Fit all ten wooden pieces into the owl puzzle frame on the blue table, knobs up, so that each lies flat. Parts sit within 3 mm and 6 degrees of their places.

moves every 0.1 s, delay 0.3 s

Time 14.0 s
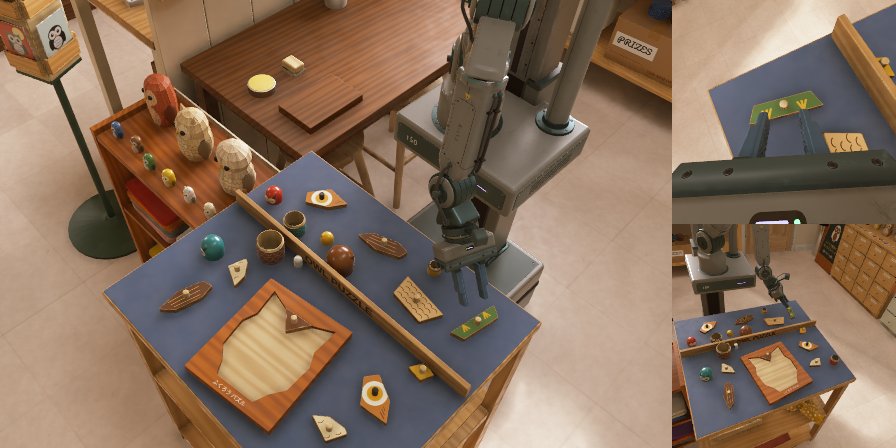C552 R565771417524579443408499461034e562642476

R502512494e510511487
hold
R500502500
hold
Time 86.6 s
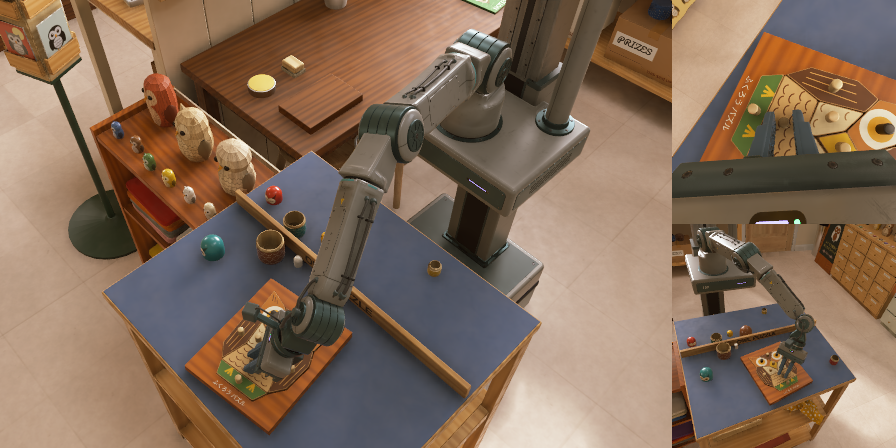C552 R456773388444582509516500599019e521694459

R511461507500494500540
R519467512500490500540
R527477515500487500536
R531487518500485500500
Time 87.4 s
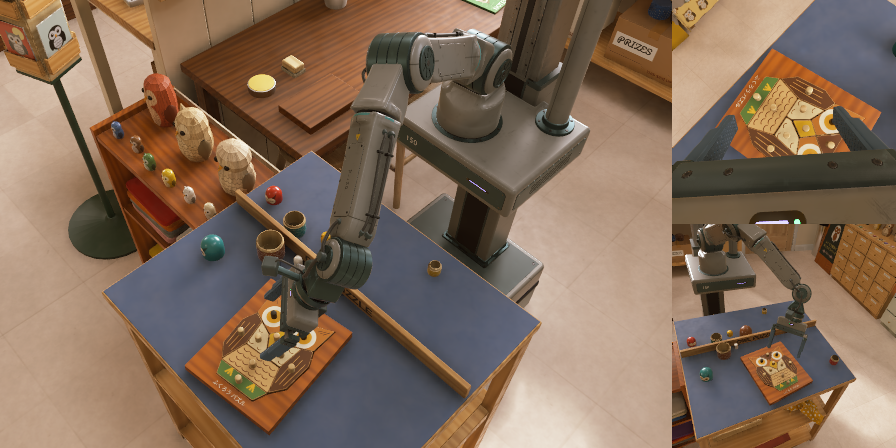C552 R469750395442582495493501600110e525660475

R514500508500493499500
R506501505
hold
R500500500500500500500
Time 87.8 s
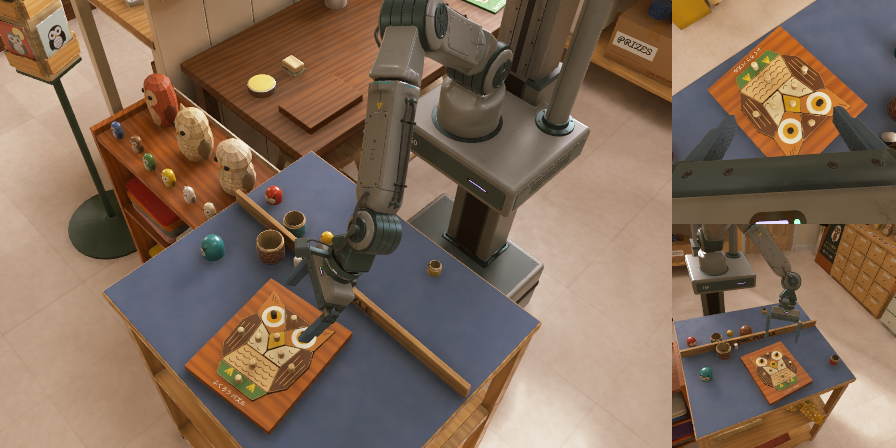C552 R480750401444582485474500597110e528651481

hold
R500500500
hold
hold
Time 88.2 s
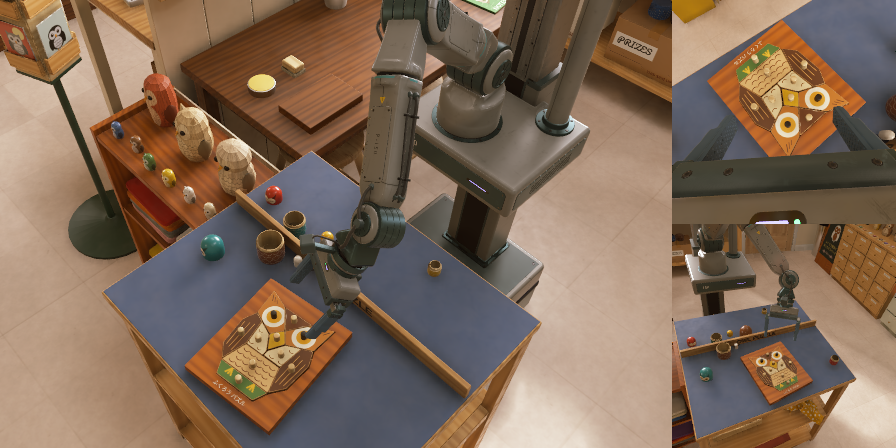C552 R481750402445582484472500596110e528651482

hold
hold
hold
hold
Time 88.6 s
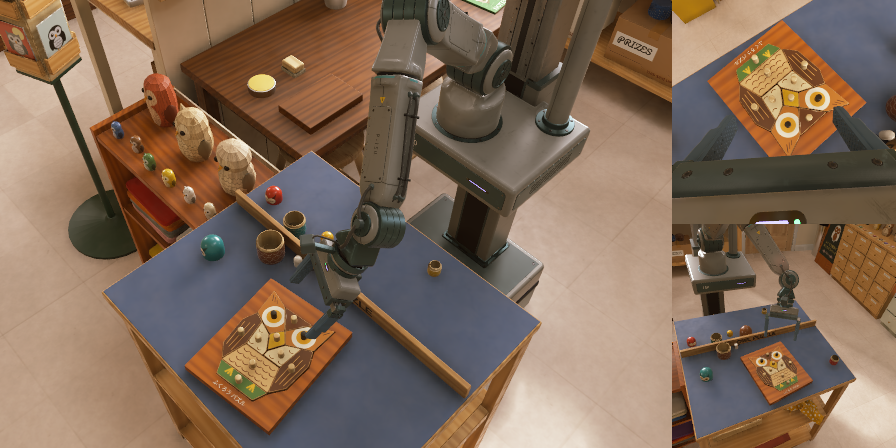C552 R481750402445582484473500596110e528651482

hold
hold
hold
hold
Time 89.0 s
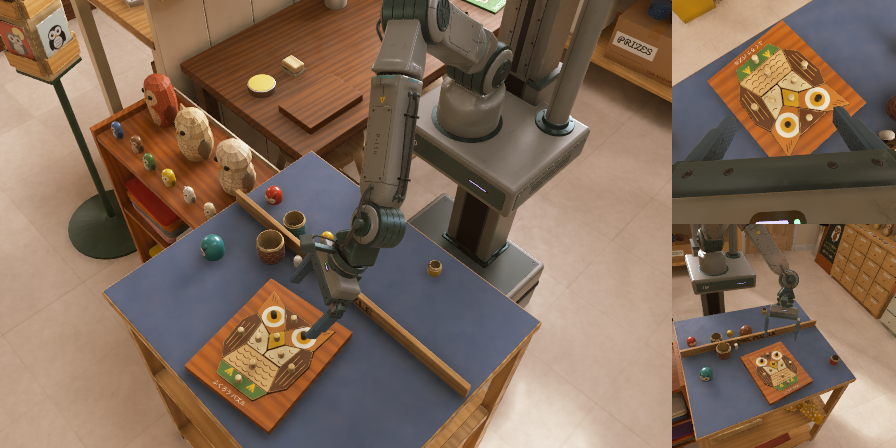C552 R481750402445582484473500596110e528651482

done
